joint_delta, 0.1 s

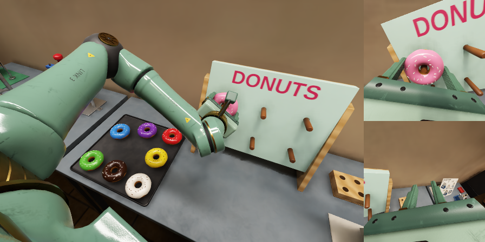R joints 116 30 -94 111 92 -137 -77, 569 -183 483, 83 -44 -35, -11 -73 68, 34. L joints 100 34 -123 119 40 -110 125, 563 184 261, 95 18 -26, 4 -88 -48, 89. Torso joints 372. Base. Head 35 44. Camera 122 47 613, 59 41 -69, 57 -82 0

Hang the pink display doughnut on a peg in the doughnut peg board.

L501495493457472557477494 E499500
